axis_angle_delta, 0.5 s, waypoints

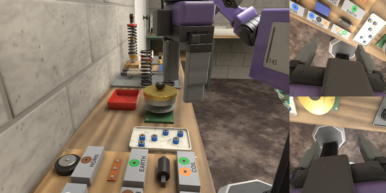R 375 -198 224, 0 0 -100, 0 -100 0, 94. L 548 196 241, 0 0 -100, 0 -100 0, 94. Base. Camera 671 505 352, -18 -91 -38, -98 20 -1

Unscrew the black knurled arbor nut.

base: 2.8 0.0 -0.4
